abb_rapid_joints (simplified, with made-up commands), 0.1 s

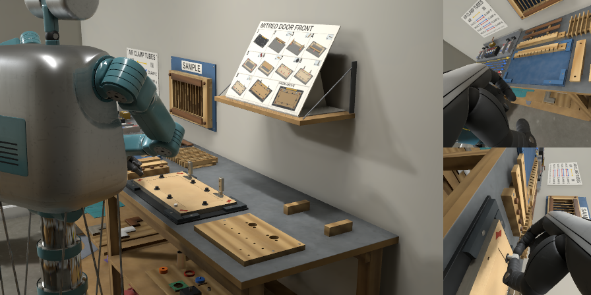R joints 51 -1 -96 81 -12 -80 41, 469 49 45, 53 -47 -70, 72 69 9, 1, tips 18 34 106, 19 55 108, 6 45 63. L joints 23 80 -2 136 62 -93 62, 382 382 316, 0 0 -100, -94 -34 0, 21, tips 16 -22 106, 17 -72 108, 7 -44 74. Torso joints 422. Base. Camera -1090 -1182 656, 84 49 -25, 50 -87 0
T_ROB_R: MoveAbsJ [50.8,-0.5,-95.5,80.5,-12.0,-80.0,41.2], v10, fine, tool0;
T_ROB_R: g_MoveTo 1.0;
T_ROB_R: Set_thumb [17.8,34.2,106.4];
T_ROB_R: Set_index [19.1,55.4,108.2];
T_ROB_R: Set_middle [6.4,45.0,63.1];
T_ROB_L: MoveAbsJ [23.2,80.5,-2.5,135.6,62.4,-93.1,62.0], v10, fine, tool0;
T_ROB_L: g_MoveTo 20.7;
T_ROB_L: Set_thumb [16.4,-22.2,106.2];
T_ROB_L: Set_index [16.6,-71.9,107.6];
T_ROB_L: Set_middle [6.6,-43.7,74.0];
Set_torso [421.9];
Set_base [0.0,0.0,0.0];

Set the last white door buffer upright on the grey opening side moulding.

T_ROB_R: MoveAbsJ [51.6,1.1,-97.3,80.3,-8.9,-75.4,35.8], v100, fine, tool0;
T_ROB_R: g_MoveTo 0.0;
T_ROB_R: Set_thumb [17.8,36.2,105.4];
T_ROB_R: Set_index [19.1,51.4,106.2];
T_ROB_R: Set_middle [6.4,45.2,62.9];
T_ROB_L: MoveAbsJ [22.8,80.6,-2.2,135.6,62.4,-92.9,62.0], v20, fine, tool0;
T_ROB_L: g_MoveTo 20.8;
T_ROB_L: Set_thumb [16.4,-22.1,106.2];
T_ROB_L: Set_index [16.5,-72.0,107.5];
T_ROB_L: Set_middle [6.6,-43.7,74.1];
Set_base [0.1,0.0,0.0];
